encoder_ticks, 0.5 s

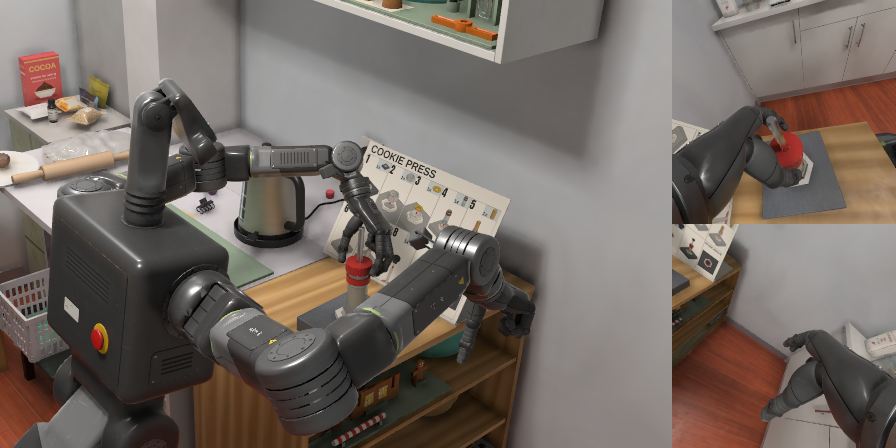R joints 52 119 -27 115 110 -61 11, 370 -468 329, 0 0 -100, 100 0 0, 96, tips 15 -12 123, 23 106 124, 6 106 125, -10 40 66, -21 39 60. L joints 93 21 -80 62 119 -75 -29, 549 13 173, -39 -9 -92, -26 96 2, 66, tips 15 -6 124, 24 -86 125, 6 -87 125, -10 -43 60, -22 -40 54. Torso joints 185. Base. Camera -555 -1137 1114, 59 66 -47, 76 -65 4
2639,3399,1737,3356,3304,1353,2175,96,15,-12,123,23,106,124,6,106,125,-10,40,66,-21,39,60,3110,2283,1139,2759,3404,1192,1715,66,15,-6,124,24,-86,125,6,-87,125,-10,-43,60,-22,-40,54,185,0,0,2048

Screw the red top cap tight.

2636,3397,1733,3355,3300,1357,2174,96,15,-12,123,23,106,124,5,106,125,-10,40,66,-21,39,60,3218,2450,944,3140,3058,1561,2526,65,15,-7,124,24,-87,125,6,-86,125,-10,-40,66,-21,-39,58,187,0,0,2048
